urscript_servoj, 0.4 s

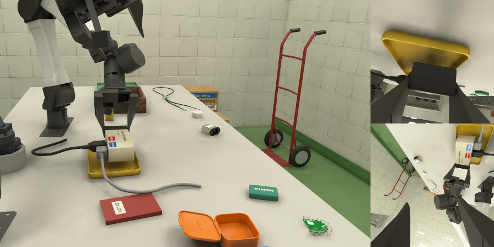R joints 20 -22 89 74 57 -73, 289 -157 309, 32 70 -64, -87 -5 -49, 75. L joints 33 -14 139 24 57 -41, 260 88 52, 6 -69 -72, 99 11 -2, 60. Camera 316 -776 358, 14 94 -31, 99 -14 4
servoj([0.3420, -0.3905, 1.5527, 1.2836, 0.9899, -1.2729]) # right
rq_move(0) # right
servoj([0.5754, -0.2363, 2.4268, 0.4135, 0.9898, -0.7163]) # left
rq_move(51) # left

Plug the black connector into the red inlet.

servoj([0.5739, -0.2332, 2.4271, 0.3945, 0.9824, -0.7302]) # left
rq_move(87) # left
